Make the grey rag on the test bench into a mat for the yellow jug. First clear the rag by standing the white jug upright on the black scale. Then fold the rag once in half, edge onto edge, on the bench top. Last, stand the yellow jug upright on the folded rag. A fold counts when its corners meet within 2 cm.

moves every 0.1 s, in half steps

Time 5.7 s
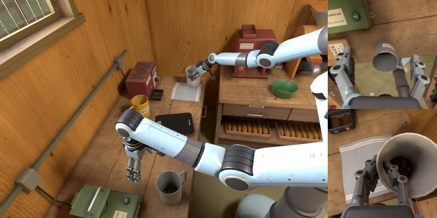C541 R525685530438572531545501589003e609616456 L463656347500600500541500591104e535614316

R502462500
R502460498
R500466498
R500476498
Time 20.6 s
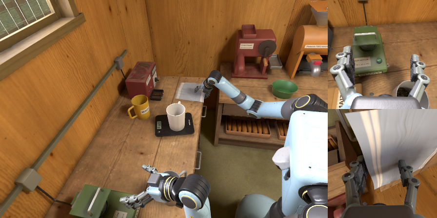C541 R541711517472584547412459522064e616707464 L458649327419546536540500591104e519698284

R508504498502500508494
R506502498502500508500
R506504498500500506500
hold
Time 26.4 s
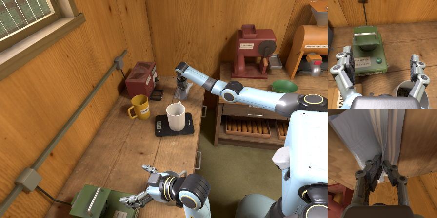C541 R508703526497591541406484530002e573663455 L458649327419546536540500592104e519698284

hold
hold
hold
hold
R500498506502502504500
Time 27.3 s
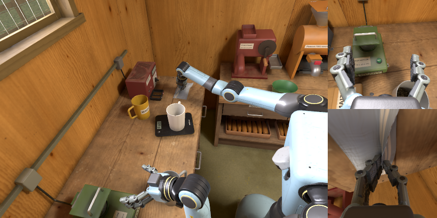C541 R507703530491589544409475533002e574664456 L458649327419546536540500591104e519698284

R496502510504502508500
hold
hold
hold
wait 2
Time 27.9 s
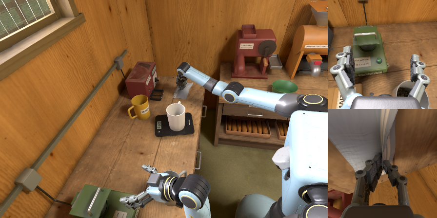C541 R507704531489588546410472533002e575666457 L458649327419546536540500592104e519698284

R502500504
R504502508500500502500
R504500508
R504500506
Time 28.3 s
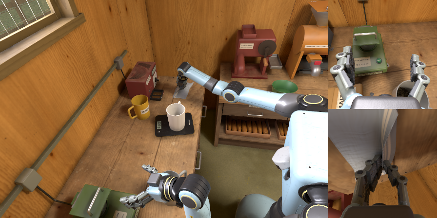C541 R507704533489588546410471533002e575665457 L458649327419546536540500591104e519698284

hold
R500498500500500500540
R500498500500500500540
R500498500500502500540
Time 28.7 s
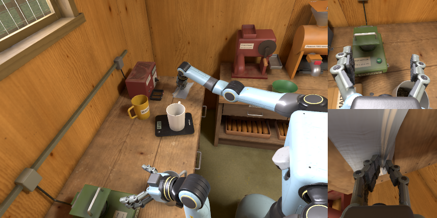C541 R507704533489588546410471533018e575664457 L458649327419546536540500591104e519698284

R502498500500502500538
R502502500500500500500
R502504500
hold
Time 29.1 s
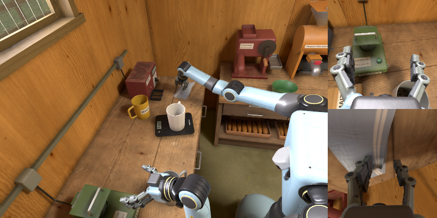C541 R507703533489588546410471533048e575664457 L458649327419546536540500591104e519698284

hold
R500500500
R500486500500500502500
R500468500502500506500
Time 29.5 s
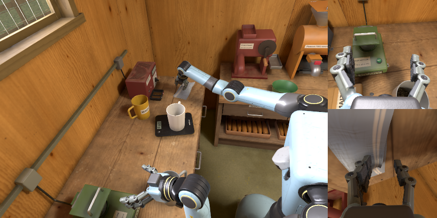C541 R507702533488588546410471533049e575664457 L458650327419546536540500591104e519698284

R504446500502500508500
R506434500502500508500
R508432498502500508500
R506440498502500506500
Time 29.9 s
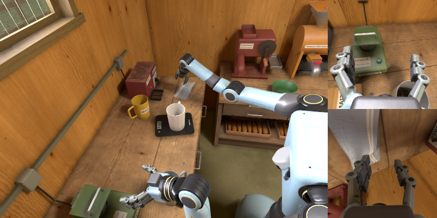C541 R508688533483587547412465533050e576666459 L458649327419546536540500591104e519698284

R506454498502500504500
R504466498
R502482500500500502500
hold
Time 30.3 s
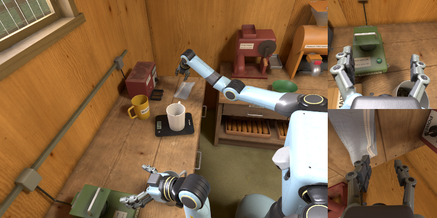C541 R509682533481586547413463532050e576664459 L458649327419546536540500592104e519698284

R502500500
hold
hold
R492490488496504504488
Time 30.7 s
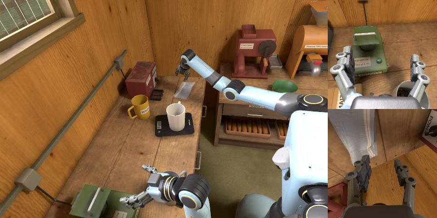C541 R509683532481586547413463533050e577664459 L458649327419546536540500591104e519698284

R480480474490506508500
R468468460484510512500
R462464452480514516500
R456460446476516518500
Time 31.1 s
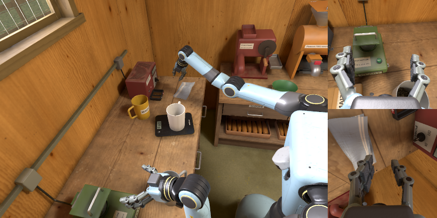C541 R502676524476589538420459545038e574657457 L458649327419546536540500592104e519698284

R454464442474516520500
R452470440474516520500
R452478440474516520500
R452482440476518520500
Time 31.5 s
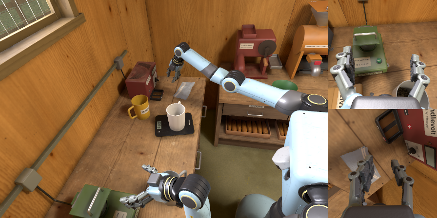C541 R491670511467591524433459562038e571645453 L458650327419546536540500592104e519698284

R452484442476518520500
R450488442474516520500
R452488442474516522500
R452488442474516522500
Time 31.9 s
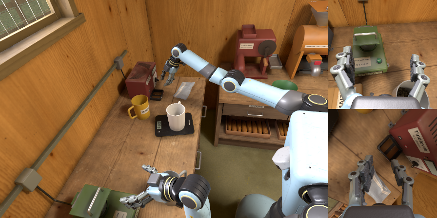C541 R481668498455589512448463577038e569643450 L458649327419546536540500592104e519698284

R452488442474516520500
R452486442476516520500
R452486442476516520500
R450492442474516520500
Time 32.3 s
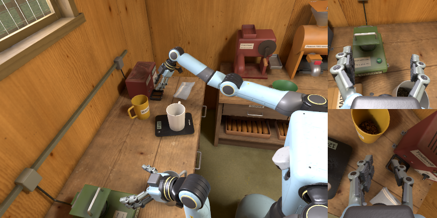C541 R470665486444583502463473589038e567645447 L458649327419546536540500592104e519698284

R450494444474516520500
R452498442474516520500
R452502442476516522500
R452508444476518522500
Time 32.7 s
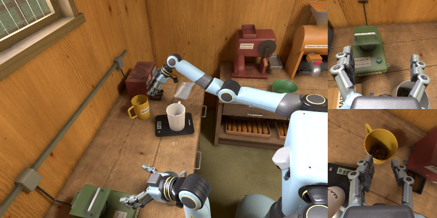C541 R460666473432573495478486596038e564653443 L458649327419546536540500592104e519698284

R452510444476516520500
R456510448476514518500
R462510454480512516500
R472510468486510512500
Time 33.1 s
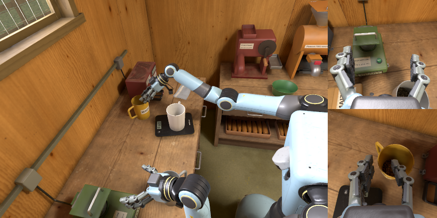C541 R451668463423563491489500599038e562661438 L458649327419546536540500592104e519698284

R482506478490508510500
R492502488
R498498496498500502500
hold
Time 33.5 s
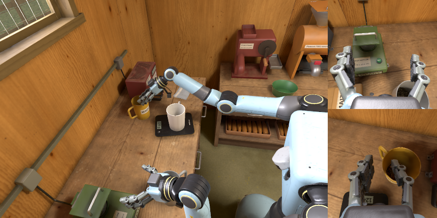C541 R449668461421560491491503600038e562664436 L458649327419546536540500591104e519698284

hold
R496516500
R490532498
R484544498
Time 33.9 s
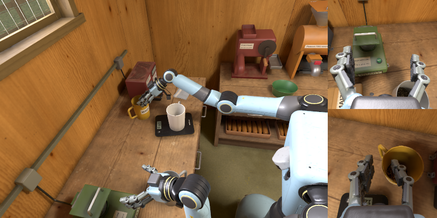C541 R447673460421561491491504600038e562664436 L458650327419546536540500592104e519698284

R484546498
R486544498
R490540498
R492532500
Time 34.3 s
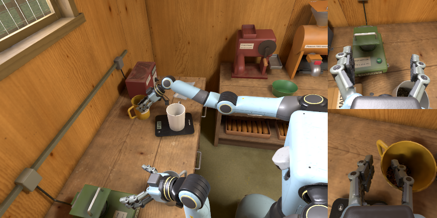C541 R444682460421560491491504600038e561664435 L458650327419546536540500592104e519698284

R496524500
R498514500
hold
hold
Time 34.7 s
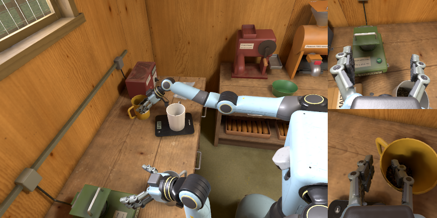C541 R444684460421560491491503600038e561664435 L458649327419546536540500591104e519698284

R500506500500500500462
hold
hold
hold
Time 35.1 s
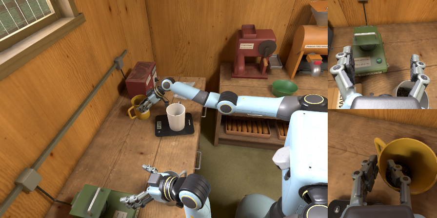C541 R444684461421560492491502600014e561664435 L458649327419546536540500591104e519698284

R500506498
hold
R500504500498500500500
hold
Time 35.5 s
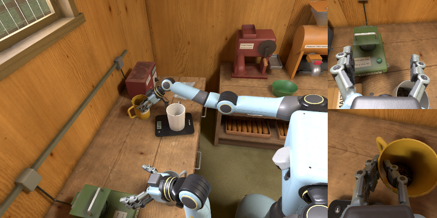C541 R444684460421561491491503600003e561664435 L458649327419546536540500592104e519698284

hold
hold
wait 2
R502502500
R504490500
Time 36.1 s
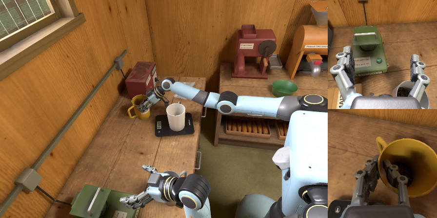C541 R444684460421561491491503600003e561664435 L458650327419546536540500592104e519698284

R508478500
R512462500
R514456500
R510462502
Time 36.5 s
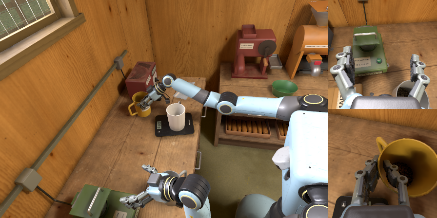C541 R446678460421561491491504600003e562665436 L458649327419546536540500591104e519698284

R508472502
R504484500
hold
hold
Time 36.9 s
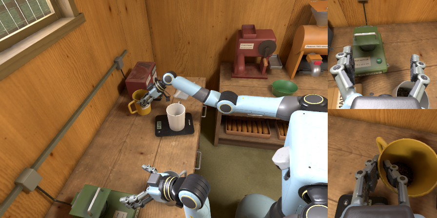C541 R446675461421561491491504600003e562664436 L458649327419546536540500591104e519698284

hold
R516492510502502500500
R532484524
R550476542500502500500
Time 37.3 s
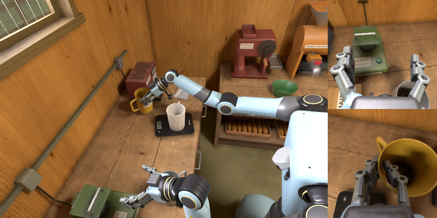C541 R451673464421561492492503600003e563667437 L458650327419546536540500591104e519698284

R562472554
R570470560500502500500
R574472565500504500500
R578478567500504500500
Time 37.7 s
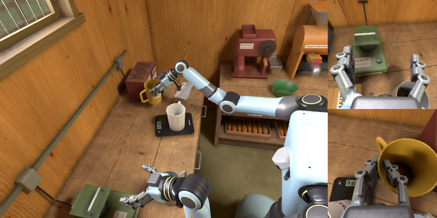C541 R465667477421561494495504600003e569673446 L458649327419546536540500591104e519698284

R580486569500506500500
R580498569500508500500
R580504569500510498500
R580510571498512498500
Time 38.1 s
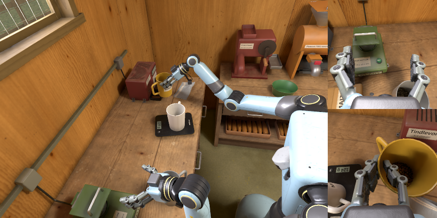C541 R482668491421561498501504600003e578680456 L458650327419546536540500591104e519698284

R580514571498512500500
R580518571500512500500
R580516569500512498500
R578514567500512498500
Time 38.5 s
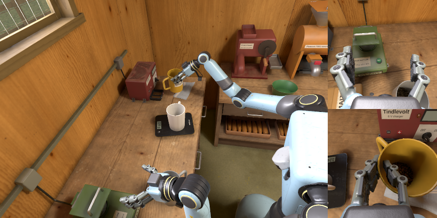C541 R498671506421562505510505599003e592685466 L458649327419546536541500591104e519698284

R576516565500512498500
R564524554500510500500
R548532542500508500500
R526534522
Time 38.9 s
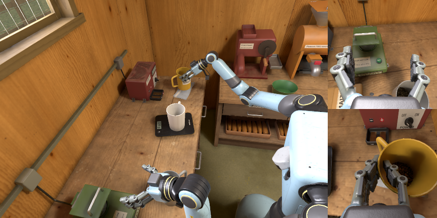C541 R510677517422562510517506598003e606688472 L458649327419546536540500591104e519698284

R510534508
R502532500
R502528500
R502514500
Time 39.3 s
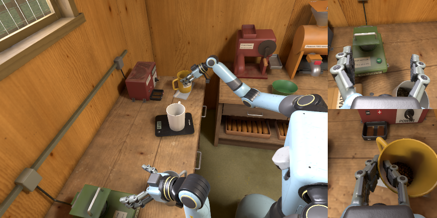C541 R511684517422562510517506598003e609692472 L458649327419546536540500591104e519698284

hold
hold
hold
hold
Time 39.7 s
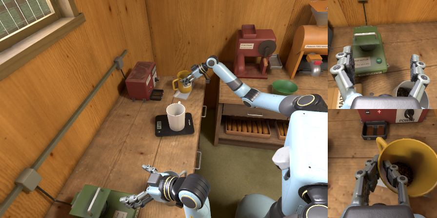C541 R511684517422562510517506598003e610692472 L458649327419546536540500591104e519698284

hold
hold
hold
R500500498500500500528
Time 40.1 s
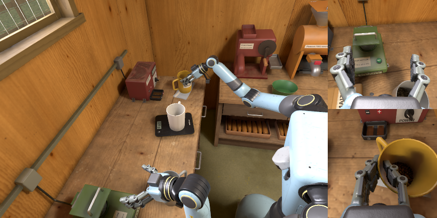C541 R511684517422562510517506598003e609692472 L458649327419546536540500591104e519698284

hold
hold
hold
hold
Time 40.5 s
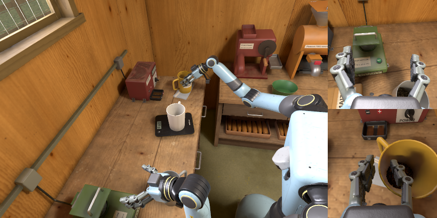C541 R511684517422562510517506598034e609692472 L458649327419546536540500591104e519698284

hold
hold
hold
R502490500
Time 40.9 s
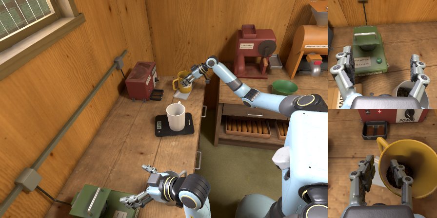C541 R511684517422562510517506598034e609692472 L458649327419546536540500592104e519698284

R502470500
R504446500500500500540
R510424498500500500540
R520412496500500500540
